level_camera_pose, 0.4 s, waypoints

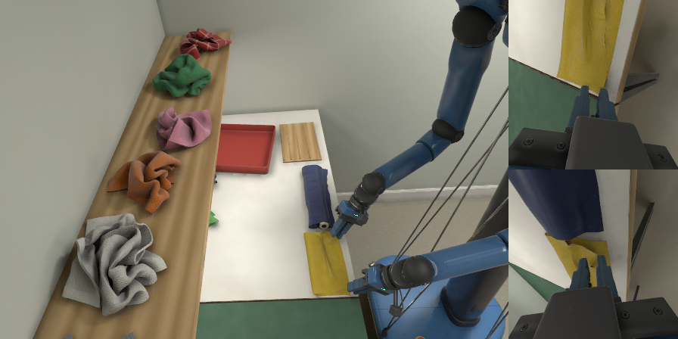R 203 1064 798, -52 82 -24, 85 53 -1, 14. L 222 1058 585, -62 75 22, 77 64 0, 15. Base. Camera 1855, -5 68 73, 100 8 0
R551766450448582476585553499014 L556764396438575522577564500015 B500500500

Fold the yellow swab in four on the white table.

R559756451447581476584555499014 L559756396446582518584555499016
